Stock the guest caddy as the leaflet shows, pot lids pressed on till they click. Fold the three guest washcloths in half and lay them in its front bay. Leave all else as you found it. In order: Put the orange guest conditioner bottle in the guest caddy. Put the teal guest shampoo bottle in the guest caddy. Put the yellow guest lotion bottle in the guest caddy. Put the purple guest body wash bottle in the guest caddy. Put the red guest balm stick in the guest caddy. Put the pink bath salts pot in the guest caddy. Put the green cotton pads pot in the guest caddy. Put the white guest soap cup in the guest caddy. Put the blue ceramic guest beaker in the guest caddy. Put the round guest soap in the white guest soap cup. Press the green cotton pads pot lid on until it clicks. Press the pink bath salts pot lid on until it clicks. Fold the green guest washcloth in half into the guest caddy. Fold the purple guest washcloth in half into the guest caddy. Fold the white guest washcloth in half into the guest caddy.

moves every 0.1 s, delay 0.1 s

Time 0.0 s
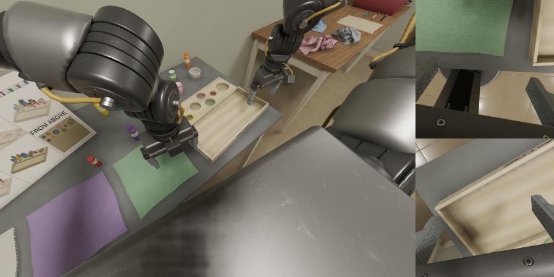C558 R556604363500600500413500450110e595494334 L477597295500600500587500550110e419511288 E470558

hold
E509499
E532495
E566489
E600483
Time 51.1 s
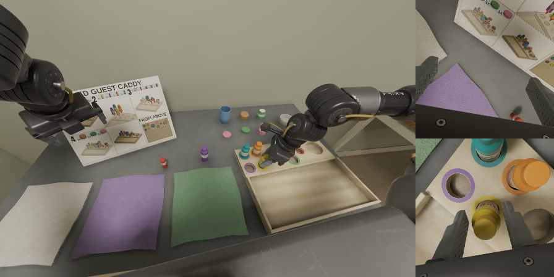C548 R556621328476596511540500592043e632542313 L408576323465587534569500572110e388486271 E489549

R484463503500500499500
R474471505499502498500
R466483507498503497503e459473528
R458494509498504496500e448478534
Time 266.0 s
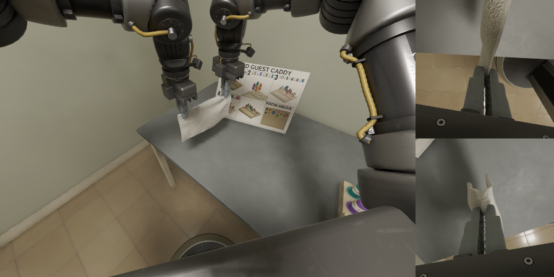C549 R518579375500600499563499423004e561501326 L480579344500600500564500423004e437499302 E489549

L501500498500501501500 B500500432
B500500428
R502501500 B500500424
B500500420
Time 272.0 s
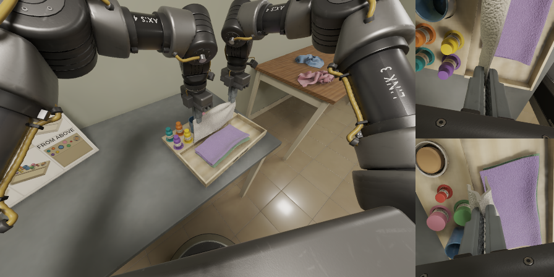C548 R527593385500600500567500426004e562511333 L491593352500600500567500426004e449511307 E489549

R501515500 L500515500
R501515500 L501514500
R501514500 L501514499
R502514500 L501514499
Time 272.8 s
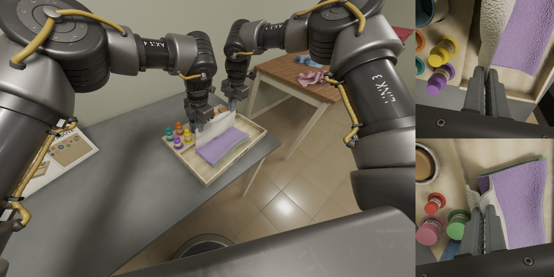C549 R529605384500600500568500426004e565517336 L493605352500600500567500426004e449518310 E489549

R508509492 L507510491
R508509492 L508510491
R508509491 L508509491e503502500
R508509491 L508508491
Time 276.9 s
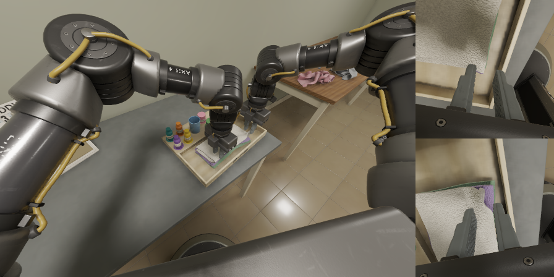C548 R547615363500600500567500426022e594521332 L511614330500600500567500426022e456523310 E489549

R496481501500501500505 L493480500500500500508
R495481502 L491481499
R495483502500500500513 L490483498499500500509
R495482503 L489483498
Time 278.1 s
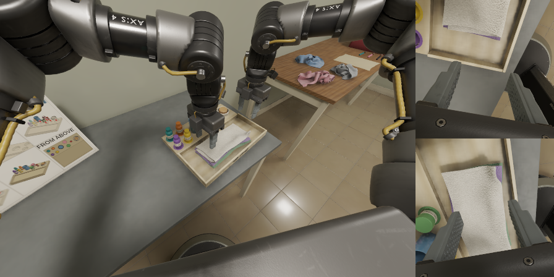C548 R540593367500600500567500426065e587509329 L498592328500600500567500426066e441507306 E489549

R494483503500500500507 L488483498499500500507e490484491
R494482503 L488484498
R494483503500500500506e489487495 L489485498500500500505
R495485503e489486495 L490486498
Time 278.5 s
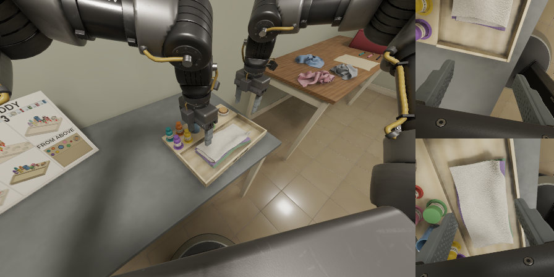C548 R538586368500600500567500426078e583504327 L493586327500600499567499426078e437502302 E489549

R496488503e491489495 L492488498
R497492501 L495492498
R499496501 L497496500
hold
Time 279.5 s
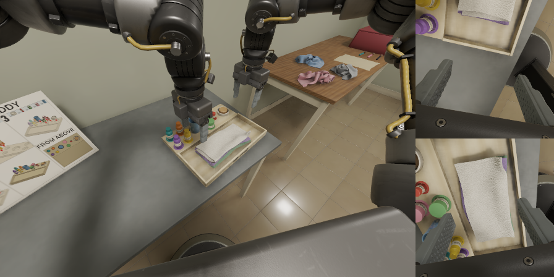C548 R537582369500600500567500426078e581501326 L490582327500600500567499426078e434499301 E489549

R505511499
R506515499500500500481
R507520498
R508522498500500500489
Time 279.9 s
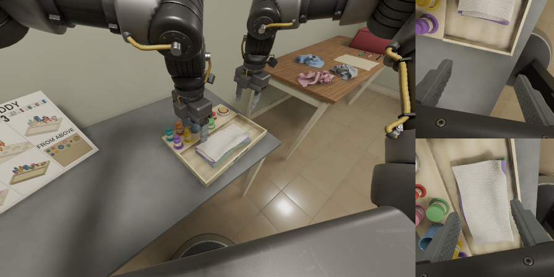C548 R539587369500600500567500426059e583505327 L490582327500600499567499426078e434499301 E489549

R509524498
R510524499500500500489
R510524498
R510523498501500500490
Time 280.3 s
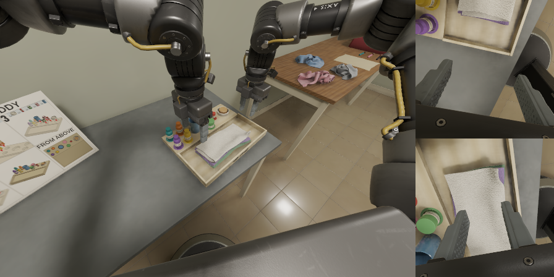C548 R542597368500600500567500426037e588511329 L490582327500600499567499426078e434499301 E489549

R509523498
R509523498500500500489
R509524499e506511503
R509523499500500500493
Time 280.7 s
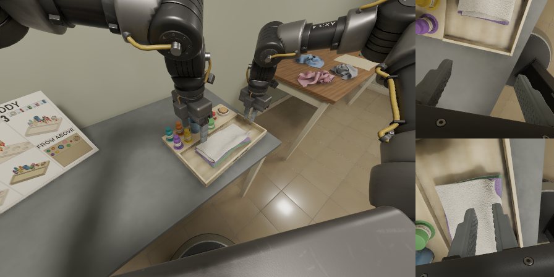C548 R546607367500600500567500426016e591516331 L490582327500600500567499426078e434499301 E489549

R508521498
R507518498e508514503
R505513499e507513503
R503508500
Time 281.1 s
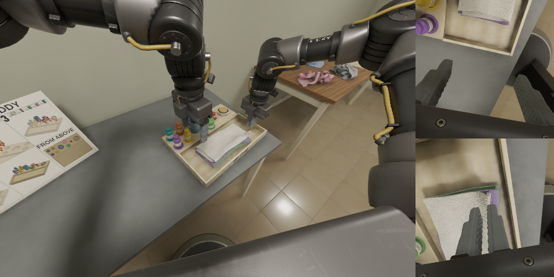C548 R549615367500600500567500426008e594521332 L490582327500600500567499426078e434499301 E489549

R502504500
R501501500501500500503
R500500500501500500503
R500499500500500500503 L500499499
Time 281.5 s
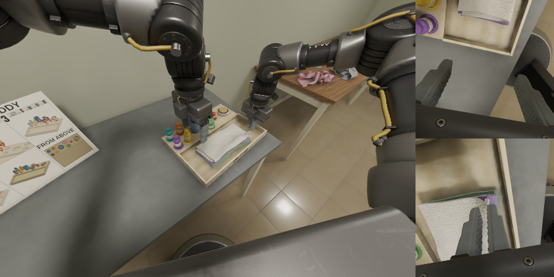C548 R550617367500600501567500426008e595522332 L490582327500600499567499426078e434499301 E489549

hold
R500500500500500500497
hold
hold
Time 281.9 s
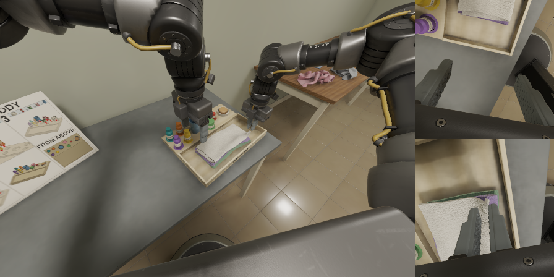C548 R550617367500600500567500426007e595522332 L490582327500600499567499426078e434499301 E489549

L500500500
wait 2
R499501499500500500493
R499503499
R498504499
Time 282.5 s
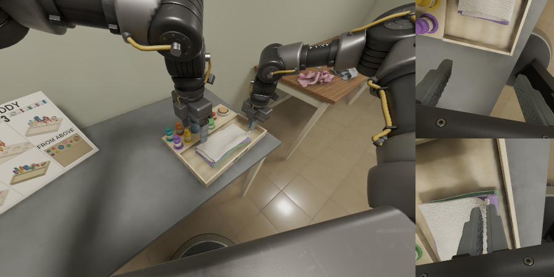C548 R550617367500600500567500426004e595523332 L490582327500600499567499426078e434499301 E489549

R498505500499499500500
R498506500
R499506499
R500506499
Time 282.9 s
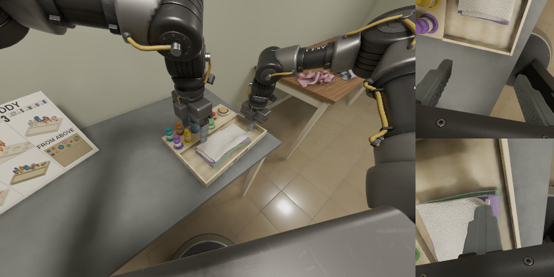C549 R549620367500600500568499426000e594524333 L490582327500600499567499426078e434499301 E489549

R500505499
R501505499
R501505499
R501506499
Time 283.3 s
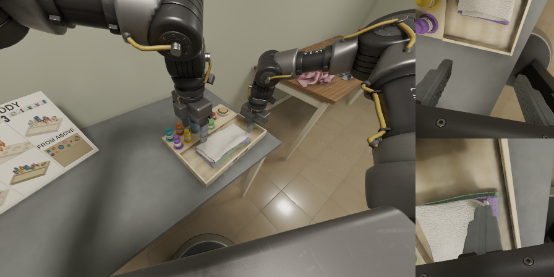C548 R550622366500600500568500426000e594526333 L490582327500600499567499426078e434499301 E489549

R501506499
R501505498
R501505498
R501505498e503508501
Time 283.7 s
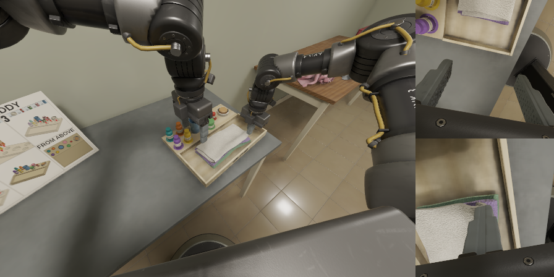C548 R550624366500600500568500426000e595527334 L490582327500600499567499426078e434499301 E489549

R501505498e505510501
R501505498e504509501
R502505498
R502505498
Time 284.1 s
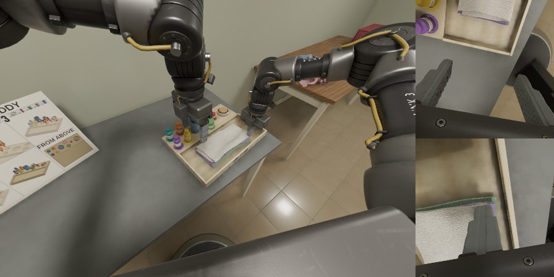C549 R550627365500600500568500426000e596531334 L490582327500600499567499426078e434499301 E489549

R502505498
R501506498
R501506499
R501505499
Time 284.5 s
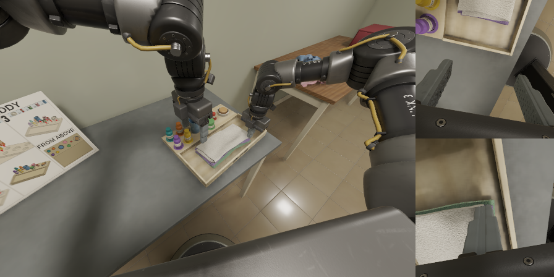C548 R551629364500600500568500426000e597532334 L490582327500600499567499426078e434499301 E489549

R501505499
R500505499
R500506499
R500505500
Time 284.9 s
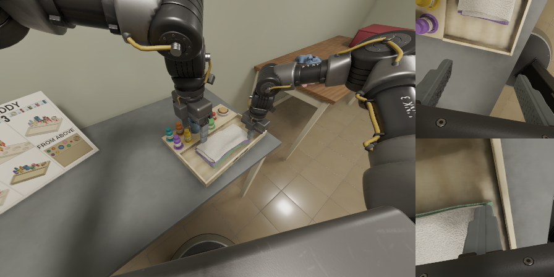C548 R551631364500600500568500426000e597534334 L490582327500600500567499426078e434499301 E489549

hold
hold
hold
R500498500
R500495500
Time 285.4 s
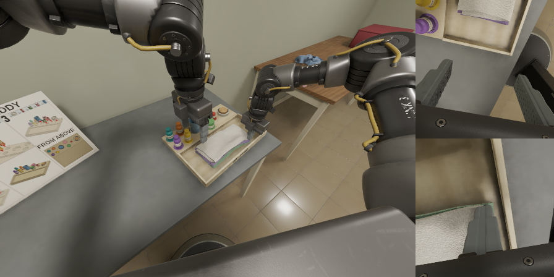C548 R552631364500600500568500426000e597534334 L490582327500600500567499426078e434499301 E489549

R500490500
R499486500
R499481500
R500479500500501500510
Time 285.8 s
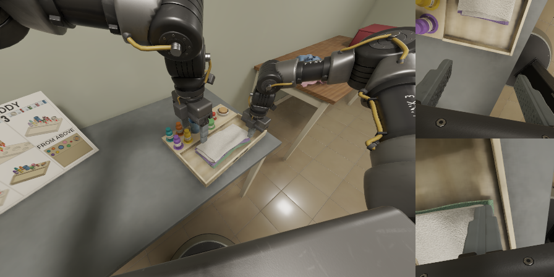C548 R551626364500600500568500426000e597531334 L490582327500600499567499426078e434499301 E489549

R500478501500501500507
R500478502500500500516
R500478504
R500478506500500500519
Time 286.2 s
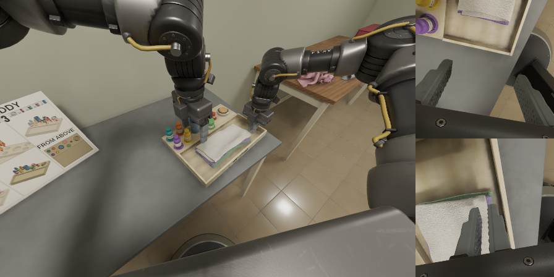C548 R551618365500600500567500426016e598527332 L490582327500600499567499426078e434499301 E489549

R500479507
R500479508500500500513e496485496
R500479508
R500479507500500500513
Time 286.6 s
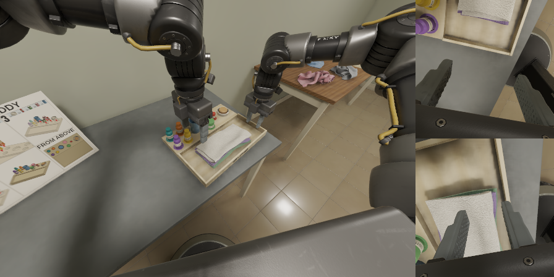C548 R551608368500600500567500426042e596520330 L490582327500600499567499426078e434499301 E489549

R500479507
R500479508500500500513
R500479508
R500479508500500499509e491484496
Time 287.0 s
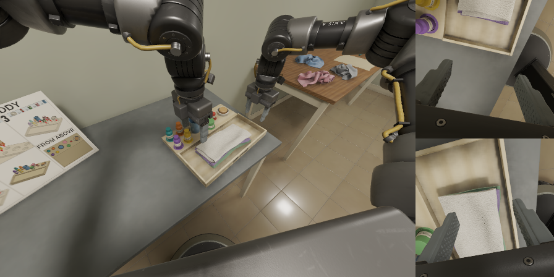C548 R552599371499600500567500426067e594516329 L490582327500600499567499426078e434499301 E489549

R500481506e491484496
R500484505500500500504e493487496
R500489504e496494498
R501492503
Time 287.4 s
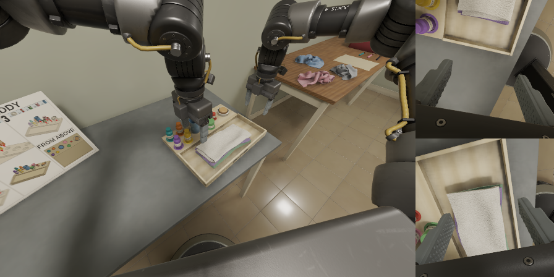C548 R552593374500600500567500426080e592510328 L490582327500600499567499426078e434499301 E489549

hold
hold
hold
hold
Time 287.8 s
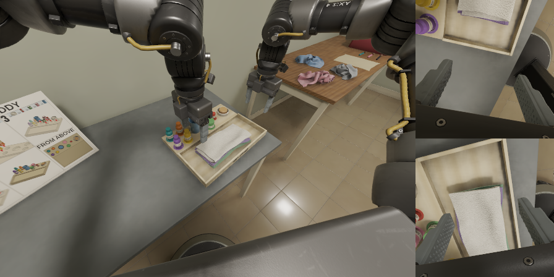C548 R552592374500600500567500426080e591510328 L490582327500600499567499426078e434499301 E489549

R500500500
hold
hold
hold
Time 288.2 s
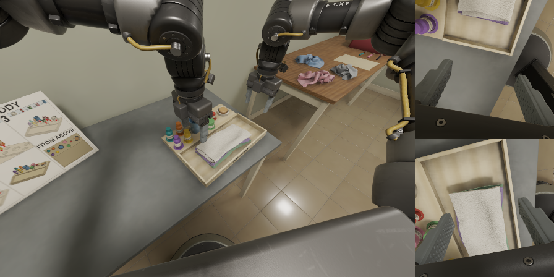C548 R552592374500600500567500426080e591510328 L490582327500600499567499426078e434499301 E489549

hold
hold
hold
hold
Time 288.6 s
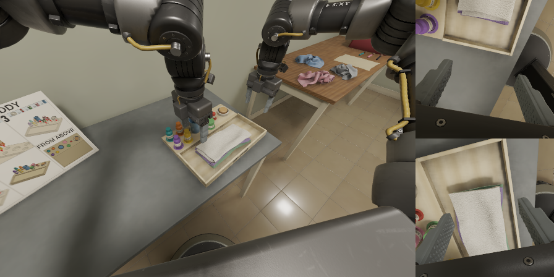C548 R552592374500600500567500426080e591510328 L490582327500600499567499426078e434499301 E489549

done
